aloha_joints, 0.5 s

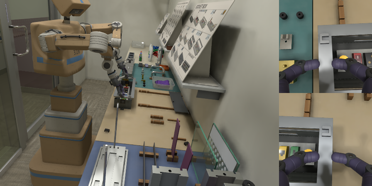R joints 103 21 -118 115 -66 -30 -87, 443 -182 90, 50 0 -87, 0 -100 0, 19, tips 0 -18 130, 0 17 131. L joints 104 21 -118 116 -65 -30 -88, 443 184 91, 50 0 -87, 0 -100 0, 19, tips 0 18 130, 0 -17 131. Torso joints 473. Base. Camera 503 -1315 627, 3 91 -40, 99 2 12
[1.814, 0.370, -2.063, 2.026, -1.136, -0.518, -1.529, 0.15, 0.000, 0.018, 0.130, 0.000, -0.017, 0.131, 1.806, 0.358, -2.051, 2.016, -1.144, -0.518, -1.526, 0.15, 0.000, -0.018, 0.130, 0.000, 0.017, 0.131, 0.473, 0.000, 0.000, 0.000]

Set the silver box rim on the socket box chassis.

[1.818, 0.370, -2.063, 2.038, -1.142, -0.521, -1.517, 0.03, 0.000, 0.006, 0.123, 0.000, 0.002, 0.119, 1.809, 0.357, -2.050, 2.027, -1.151, -0.520, -1.512, 0.03, 0.000, -0.006, 0.123, 0.000, -0.002, 0.120, 0.473, -0.002, -0.001, 0.001]
